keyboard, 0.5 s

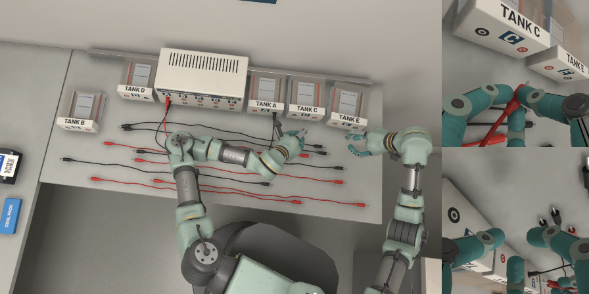R 465 1156 321, -43 86 26, -83 -26 -50, 25, tips 0 -20 147, 18 11 147, -18 10 146. L 278 1147 339, 57 59 57, 47 -81 36, 8, tips 0 11 145, 10 -5 146, -12 -6 146. Base. Camera 1242, 0 97 25, 100 0 0

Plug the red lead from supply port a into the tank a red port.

L> a95 f9 w22 i5 q20 l5 x8
